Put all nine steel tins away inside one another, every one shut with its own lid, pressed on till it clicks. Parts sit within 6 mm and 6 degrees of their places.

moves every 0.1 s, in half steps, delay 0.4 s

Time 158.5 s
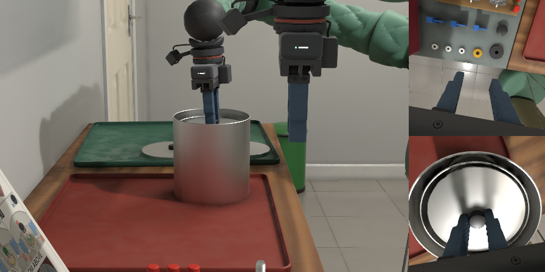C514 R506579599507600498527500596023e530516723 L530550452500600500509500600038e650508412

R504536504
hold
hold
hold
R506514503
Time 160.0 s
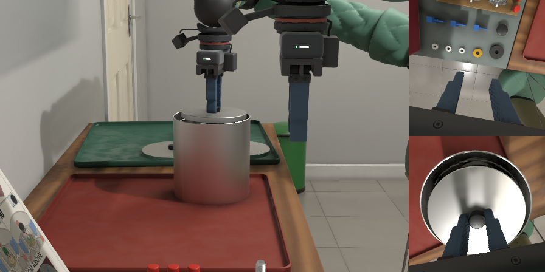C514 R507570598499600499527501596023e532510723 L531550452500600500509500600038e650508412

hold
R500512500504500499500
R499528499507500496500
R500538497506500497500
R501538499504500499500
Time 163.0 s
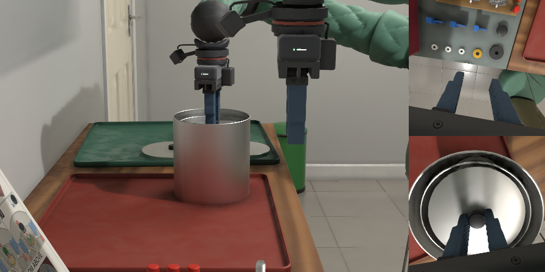C514 R506579599501600499527500596023e530515723 L530550452500600500509500600038e649508412

R497470551
R494486576e531506554
R494492593e541510567
R494494596e542514568
R495496586e538518558
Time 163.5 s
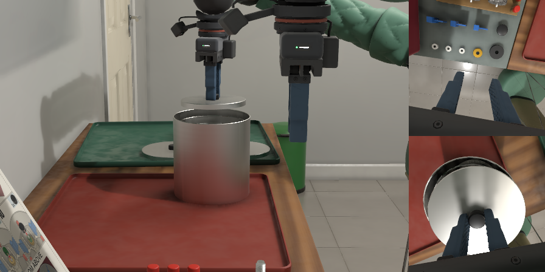C514 R506565606499600499527501596023e535509728 L530550452500600500509500600038e650508412

R497498565e528514543
R498498547
R497496525
hold
R501498501
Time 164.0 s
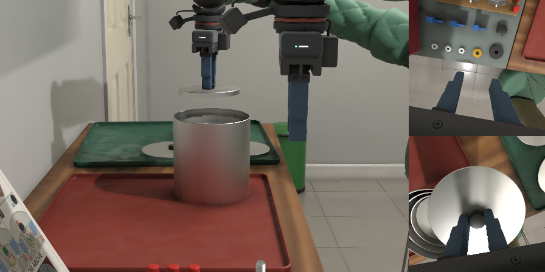C514 R504564627499600499527501596023e547511745 L530550452500600500509500600038e650508412

hold
hold
hold
R503498500501500501500
R504498484
R504498465501500501500
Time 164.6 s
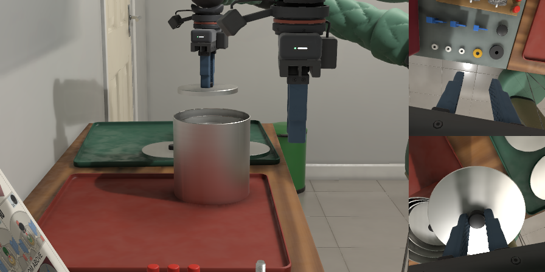C514 R504564629500600500527501596023e549512747 L530550452500600500509500600038e650508412

R507500442
R509500427501500501500e455486435
R510500419e452484423
R512500418501498501500e452488421
R509508429e458496429
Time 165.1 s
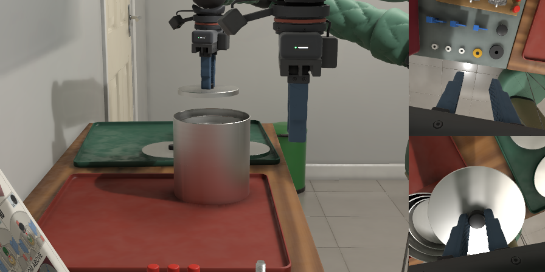C514 R504564619499600501527499596023e544511741 L530550452500600500509500600038e650508412

R507512445501500501500
R506514463
R506514477
R503508492
hold
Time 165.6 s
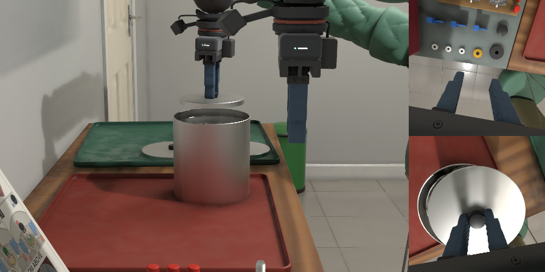C514 R506567600498600503527498596023e534507724 L530550452500600500509500600038e650508412

hold
R504510501
R503524500501500499500
R501534501504500499500
R500532500504500499500
R504526499
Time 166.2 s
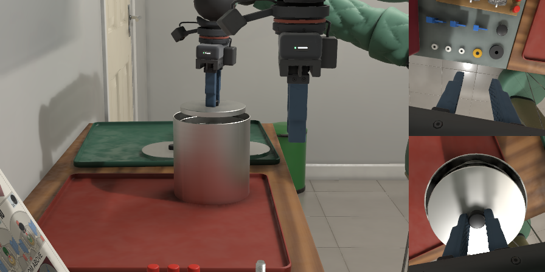C514 R506569598498600503527498596023e532508721 L530550452500600500509500600038e650508412

R507518499503500500500
hold
hold
hold
R503500500
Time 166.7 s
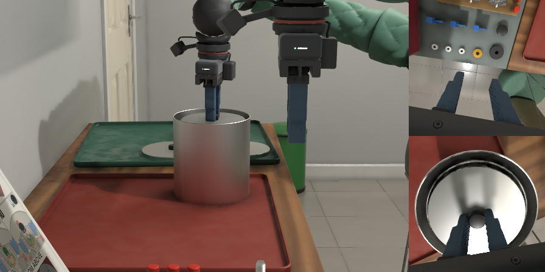C514 R506578598499600506527494596023e529512718 L530550452500600500509500600038e650508412

R504504501
R504504501
R503500503
R503498503
R504498504
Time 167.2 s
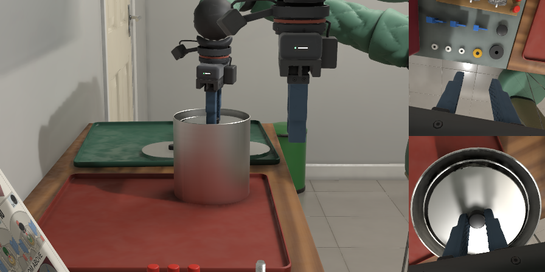C514 R507579598499600507527494596023e529512718 L530550452500600500509500600038e650508412

R503500503
R503502503e497500494
R503504503497500500500
R503502503493500501500
R503504503
R503506503
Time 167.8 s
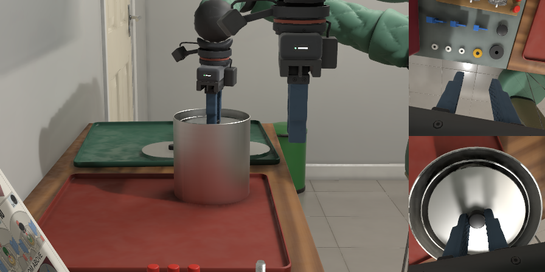C514 R507580598499600506527494596023e529512719 L530550452500600500509500600038e650508412

R501506501
R501504501500500500500
hold
hold
R501510501
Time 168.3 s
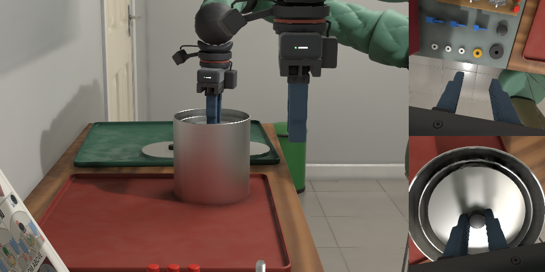C514 R507581598498600503527498596023e530514720 L530550452500600500509500600038e650508412

R501518501
R501524501
R503530503
R503530503
hold
hold
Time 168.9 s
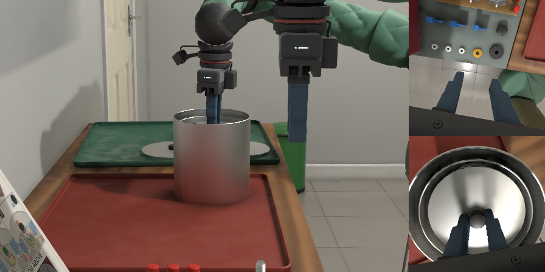C514 R507581598498600503527498596023e530514720 L531550452500600500509500600038e650508412

R503512503
R503498503
R500494503
R499494504
R497494506
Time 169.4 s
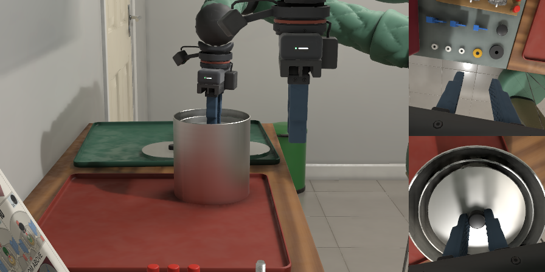C514 R507581598498600502527498596023e530514721 L530550452500600500509500600038e649508412

R496494504
R496494504
R496494504
hold
hold
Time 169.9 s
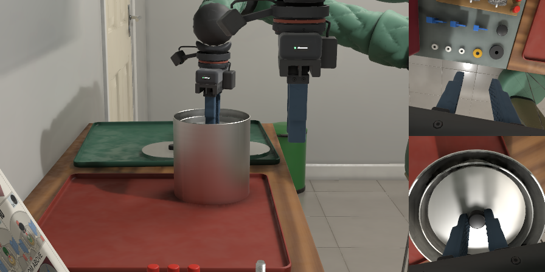C514 R506581599498600502526498596023e530515721 L530550452500600500509500600038e650508412

hold
R503494500
R504494499
R506494500
R507496499
R506496500
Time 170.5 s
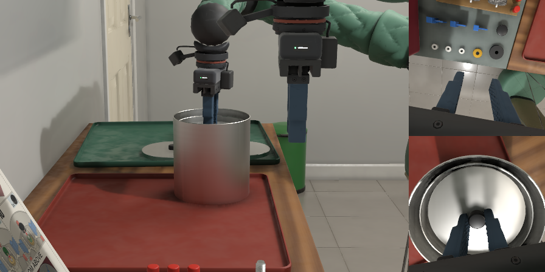C514 R505581599498600503527498596023e530515721 L530550452500600500509500600038e650508412

R504496501500500500510
R503496503500500500509
hold
hold
hold
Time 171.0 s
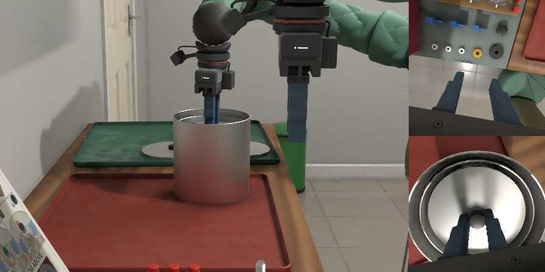C514 R506581598498600502527498596023e530515721 L530550452500600500509500600038e650508412

hold
hold
R501474501497500497500e500492497
R503446500494498497500e506482500
R504416501e510470501
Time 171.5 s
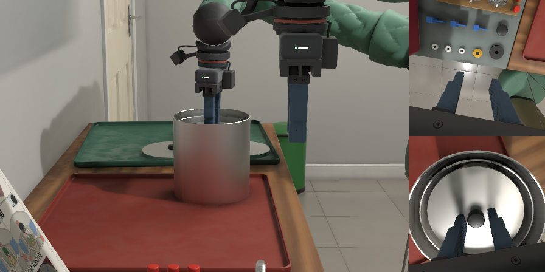C514 R506581598498600503527498596032e530515721 L530550452500600500509500600038e650508412

R506406509499500499500e513464501
R508416528
R512446550500500500512
R518484575
R522518588e538522572
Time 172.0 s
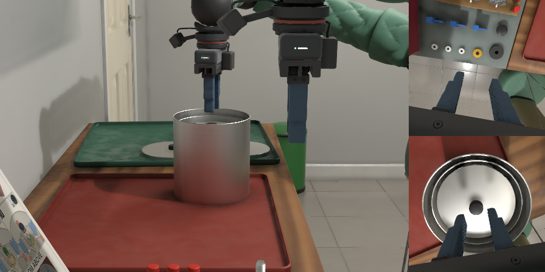C514 R506566599500600500526500597032e533508722 L530550452500600500509500600038e650508412

R525540599e545532579
R526546598e548538579
R526548598e550544580
R523546598e556542580
R525548599e562542577
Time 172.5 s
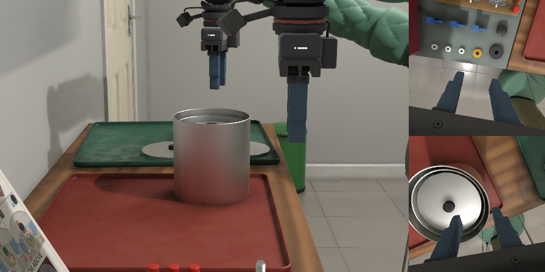C514 R511565621500600500526500597044e544509740 L530550452500600500509500600038e650508412

R525548599e566544575
R525548599e569544570
R523548598e573544568
R525552596e576544563
R525554593e579544560
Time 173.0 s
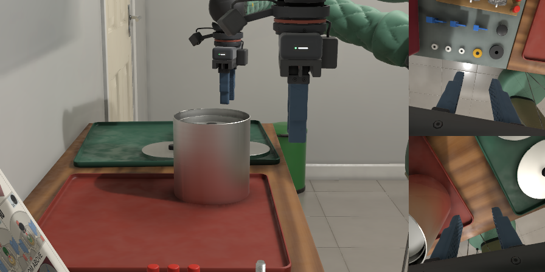C514 R517577644500600500526500597044e561520762 L530550452500600500509500600038e650508412

R523558592e580544556
R522560588e576540546
R521564581
R517562568
R511558548
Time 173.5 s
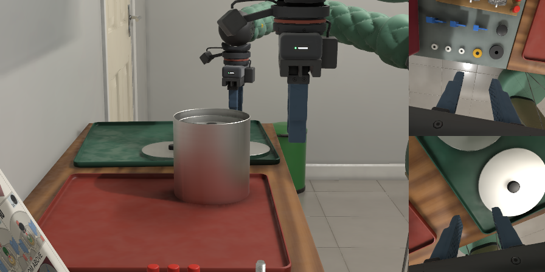C514 R523592669500600500526500597044e583532780 L530550452500600500509500600038e650508412

R507546527
R504522510
hold
hold
R501498501
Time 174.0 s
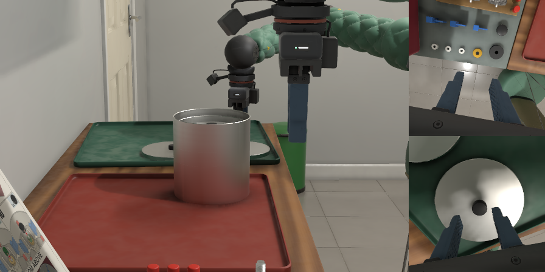C514 R526608684500600500526500597044e598541787 L530550452500600500509500600038e650508412

R501502501
R501514501
R501526501
R501528501
R501518501
R501508501
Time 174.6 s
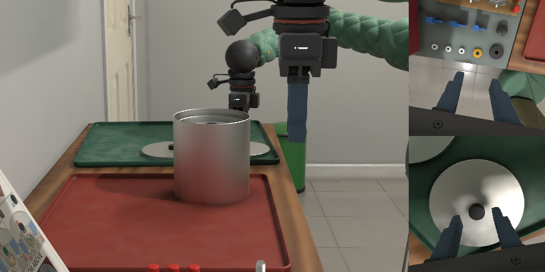C514 R526610685500600500526500597044e598542787 L530550452500600500509500600038e650508412

hold
hold
R501498501500500500460
R501498501500500500460
R501498501500500500460
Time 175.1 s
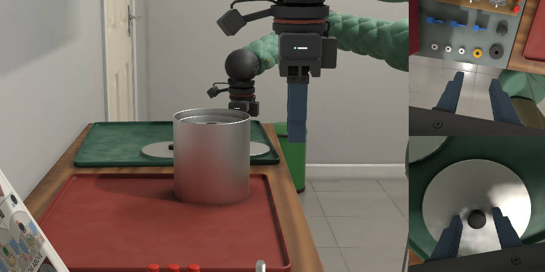C514 R526615685500600500526500597044e597543787 L530550452500600500509500600038e650508412

R503498500500500500466
hold
hold
hold
hold
R501470501e497482497
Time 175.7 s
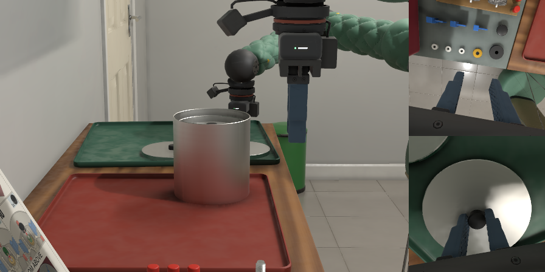C514 R526615684500600500526500597024e597543787 L530550452500600500509500600038e650508412

R501440499 Le489504497
R499412490
R497396483
R495396472
R492394458
R488402442
R485414431
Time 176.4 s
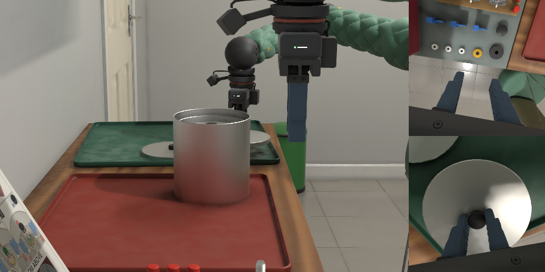C514 R526599682500600500526500597024e596536786 L530550452500600500509500600038e650508412

R482428419e420450447
R479440411e414448439
R478454404e410456432
R477464397499500501500e407460423
R477474394e407468417
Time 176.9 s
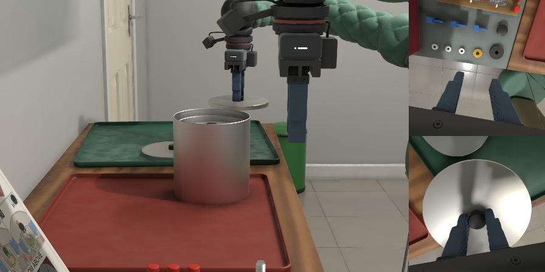C514 R522574666500600501526499597024e580524777 L530550452500600500509500600038e650508412

R477480397e413474415
R477486391e413476409
R475490390e416478403
R477492394e423482402
R478494395e428490402
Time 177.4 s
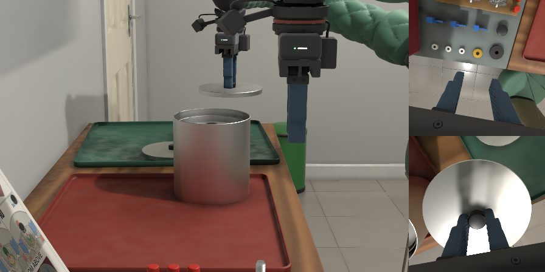C514 R516566641500600501526499597024e557513757 L530550452500600500509500600038e650508412

R479500399e436494403
R481506409e444498409
R486516435e458508435
R490522459e469512455
R497514483
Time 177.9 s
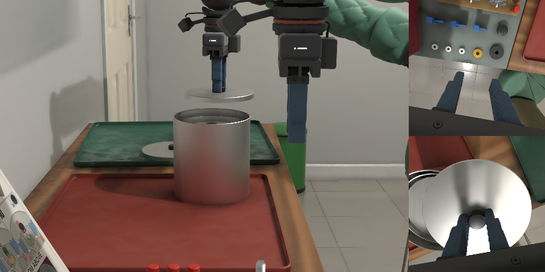C514 R508565609500600501526499597024e538508731 L530550452500600500509500600038e650508412

hold
hold
hold
R501504501
R500512503503500500500
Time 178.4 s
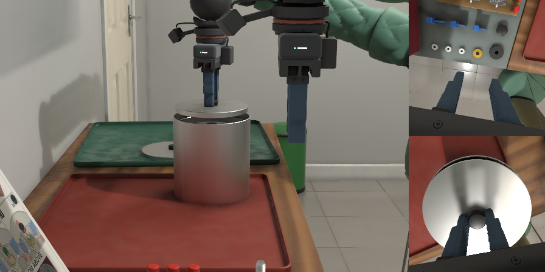C514 R505569598500600500526500597024e532508722 L530550452500600500509500600038e650508412

R500516503504500499500
R501516501
R501514499503500500500
R501510499503500500500
R503508500
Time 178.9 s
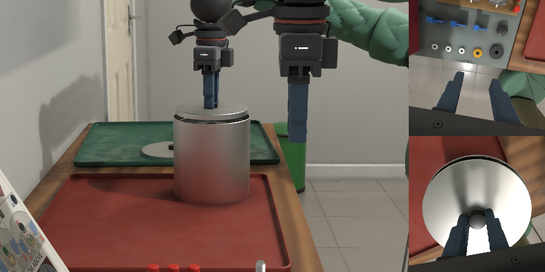C514 R505571599500600501526499597024e531509721 L530550452500600500509500600038e650508412

R503506503
R503502503
R501500504
R503498506
R503498506
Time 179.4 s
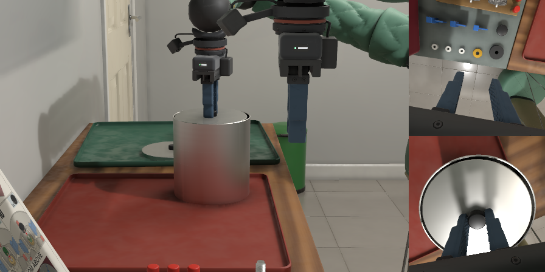C514 R505575598501600504526496596024e530511720 L530550452500600500509500600038e650508412

R503500503
R503502503500500500500
R503504503497500500500
R503504503494500503500
R503508503
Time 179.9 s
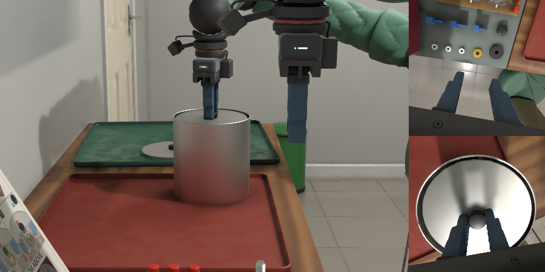C514 R505576599501600503526497596024e530511721 L530550452500600500509500600038e650508412

R503514503499500501500
R501522501
R501532501
R503534503
hold
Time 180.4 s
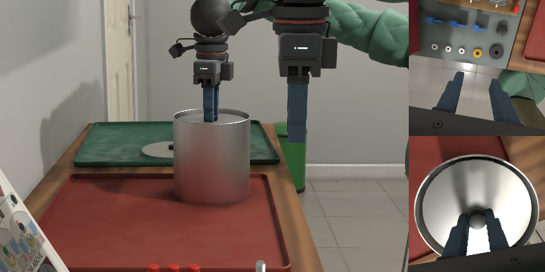C514 R505577599500600500526500596024e531513722 L530550452500600500509500600038e650508412

hold
hold
R503516503e496504493
R503502503501500499521
R503500503
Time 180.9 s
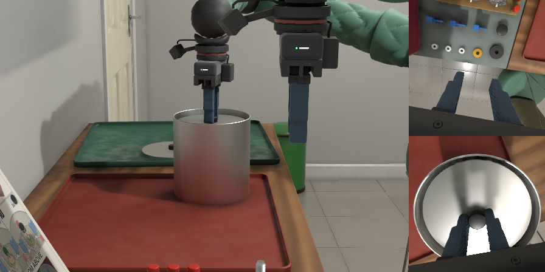C514 R505578599499600500526501596024e530514722 L530550452500600500509500600038e649508412

hold
hold
hold
hold
R503496503
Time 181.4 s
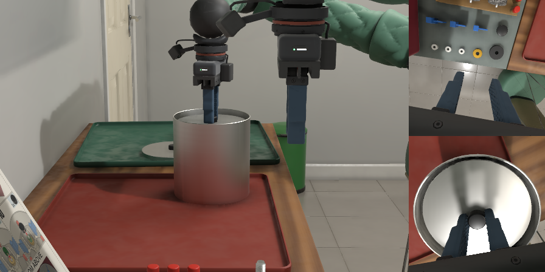C514 R505578598500600500526500596044e531513722 L530550452500600500509500600038e650508412

R503476503
R503450503
R503424506
R500414514e514464503
R493430532e520472517
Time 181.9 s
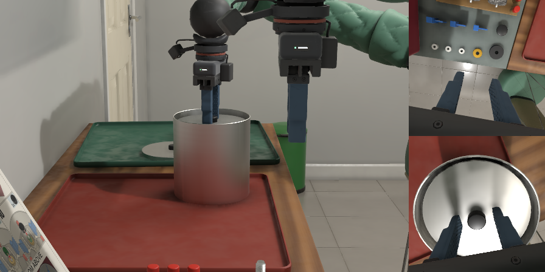C514 R505576599500600500526500596045e531512722 L530550452500600500509500600038e650508412

R486462554e521496535
R480500573e522520551
R475526589e526532561
R475542595e529540564
R477546593e531542562
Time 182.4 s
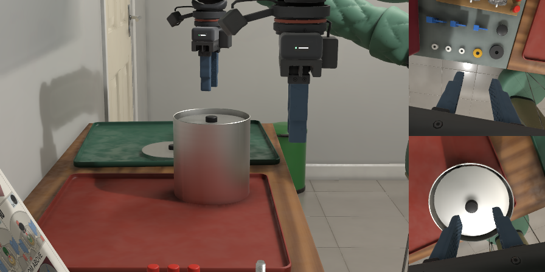C514 R503559605500600500526500596045e536505727 L530550452500600500509500600038e650508412

R475548595e534542562
R475546592e534540557
R474546593e534538551
R475548595
R475548595
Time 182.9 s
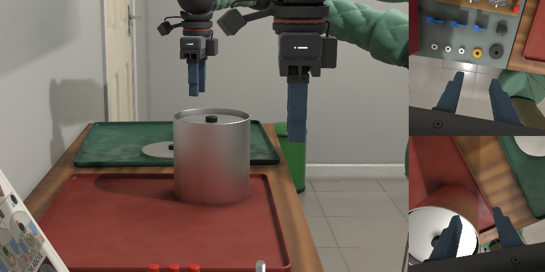C514 R496570629500600500526500596045e546515746 L530550452500600500509500600038e650508412

R475550592
R475550589e535536541
R477554590e535534538
R477556588e532532533
R475562586e530536530
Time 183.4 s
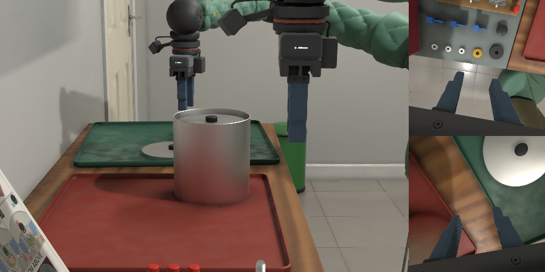C514 R489583654500600500526500596045e557525760 L530550452500600500509500600038e650508412

R480562576e522536523
R483560562e517530517
R491554542e508524509
R497540523
R500520508
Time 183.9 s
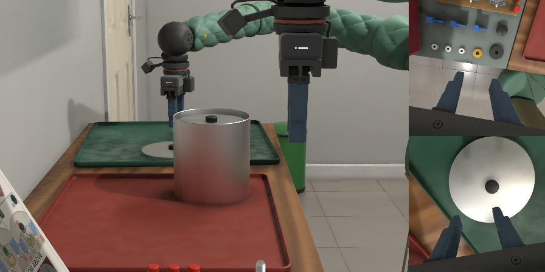C514 R483599676500600500526500596045e567534770 L530550452500600500509500600038e650508412

hold
R501500501
hold
R501500501
R501514501
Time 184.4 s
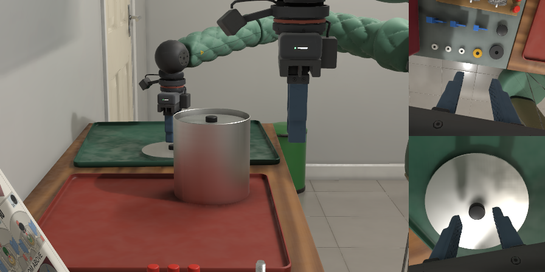C514 R481609682500600500526500596045e569537772 L530550452500600500509500600038e650509412

R501528501
R503528503
R501516501
R503506500
hold
hold
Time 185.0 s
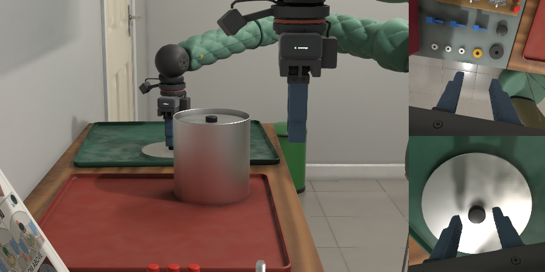C514 R481614682500600500526500596045e569540772 L530550452500600500509500600038e650509412

R501498501500500500460
R501498501500500500460
R501498501499500501460
R501498501499500501473
hold
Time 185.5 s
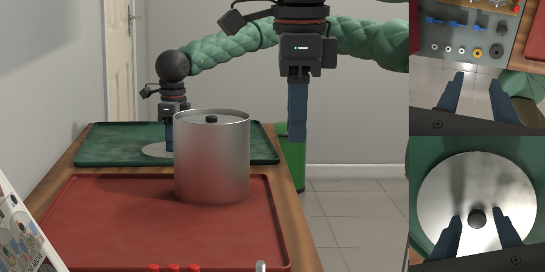C514 R481615682500600500526500596045e568540771 L530550452500600500509500600038e650509412

hold
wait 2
R501470501
R503440500
R506412492e497462494
R509396483
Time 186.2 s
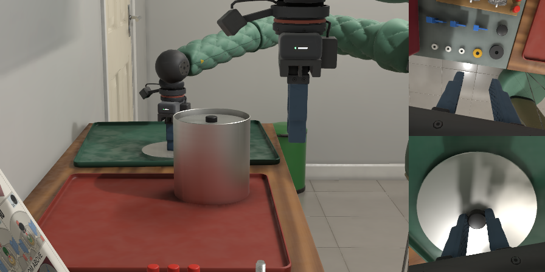C514 R481615682500600500526500596025e568540772 L530550452500600500509500600038e650509412

R510392470
R514396460
R517404446e472458472
R522412434e466456466
R525426422e459460459
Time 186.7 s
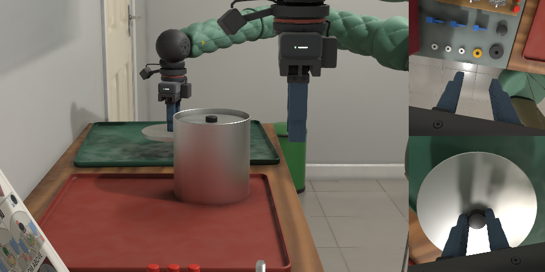C514 R482593678499600500526500596025e569531771 L530550452500600500509500600038e650508412

R529438412e455466454
R532450404499500499500e449466446
R530462403e448474445
R532472398e444476437
R535482398e445474433
